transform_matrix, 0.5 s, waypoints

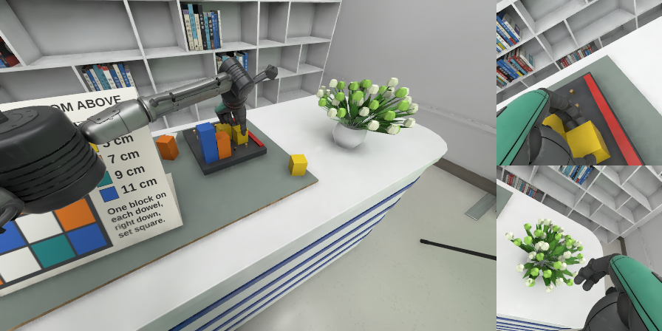R 579 -468 403, -1 1 -100, 98 20 -1, 63, tips 15 8 125, 24 86 126, 6 85 125, -10 40 66, -21 39 59. L 770 29 85, 10 -18 -98, -87 -50 0, 35, tips 15 -22 124, 24 -71 125, 7 -71 125, -10 -43 56, -22 -41 51. Base. Head 0 22. Camera 245 0 386, 75 0 -66, 0 -100 0
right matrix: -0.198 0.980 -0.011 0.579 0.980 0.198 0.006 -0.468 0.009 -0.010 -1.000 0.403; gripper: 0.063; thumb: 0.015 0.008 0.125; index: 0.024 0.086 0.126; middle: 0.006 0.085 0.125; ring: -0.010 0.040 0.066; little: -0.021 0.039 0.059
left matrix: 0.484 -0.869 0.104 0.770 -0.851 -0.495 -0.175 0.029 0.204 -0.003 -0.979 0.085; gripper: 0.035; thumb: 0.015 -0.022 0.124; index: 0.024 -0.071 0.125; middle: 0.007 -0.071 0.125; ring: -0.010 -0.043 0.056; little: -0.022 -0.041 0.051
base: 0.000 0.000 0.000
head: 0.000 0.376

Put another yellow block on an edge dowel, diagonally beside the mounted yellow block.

right matrix: -0.198 0.980 -0.012 0.579 0.980 0.198 0.006 -0.468 0.009 -0.010 -1.000 0.402; index: 0.024 0.085 0.126; ring: -0.010 0.040 0.065
left matrix: 0.484 -0.869 0.103 0.769 -0.851 -0.495 -0.175 0.030 0.203 -0.003 -0.979 0.088; gripper: 0.043; thumb: 0.015 -0.018 0.124; index: 0.024 -0.076 0.126; middle: 0.007 -0.076 0.125; little: -0.021 -0.040 0.052
